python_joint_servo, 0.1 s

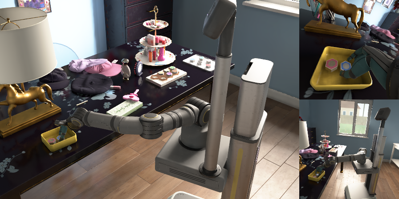R joints -72 80 -80 74 58 41 70, 622 251 27, 36 30 -88, 63 -77 0, 25, tips 12 13 105, 13 65 106, 5 36 60. Torso joints 409. Base. Camera -301 1211 988, 38 -77 -52, -90 -44 0
arm.servo_j([-1.265, 1.404, -1.397, 1.295, 1.018, 0.724, 1.224])
arm.gripper.move(0.025)
arm.move_thumb(0.012, 0.013, 0.105)
arm.move_index(0.013, 0.065, 0.106)
arm.move_middle(0.005, 0.036, 0.060)
torso.move(0.409)
base.move(0.000, 0.000, 0.000)

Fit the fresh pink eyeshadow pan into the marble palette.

arm.servo_j([-1.266, 1.392, -1.405, 1.294, 1.011, 0.736, 1.219])
arm.move_index(0.013, 0.064, 0.106)
arm.move_middle(0.005, 0.036, 0.061)
